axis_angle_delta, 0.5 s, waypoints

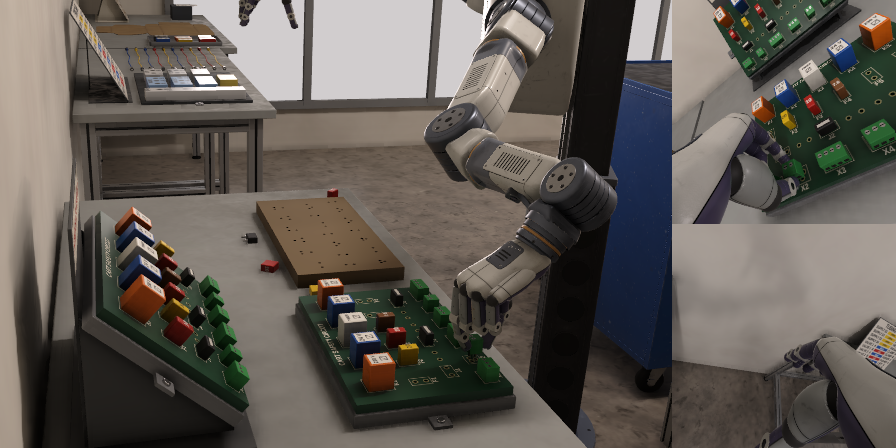R 614 -64 327, 0 0 -100, 100 0 0, 96, tips 15 -12 123, 21 106 124, 4 106 125, -13 107 122, -28 104 102. L 112 852 57, 4 2 -100, -86 -51 -4, 4, tips 15 -34 124, 15 -62 125, 6 -45 63, -10 -43 56, -22 -42 51. Base. Camera 149 1815 554, 14 -93 -35, -99 -17 4

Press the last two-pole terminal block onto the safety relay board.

right position: 0.0 0.0 0.0
left position: 0.0 0.0 -0.8; rotation: -0.47 0.60 -0.64 0.1; gripper: 0.0; thumb: 0.1 -1.4 -0.4; index: 0.2 1.4 -0.4; middle: 0.0 0.0 0.0; ring: 0.0 0.0 0.0; little: 0.0 0.0 0.0
base: 0.0 0.0 0.0
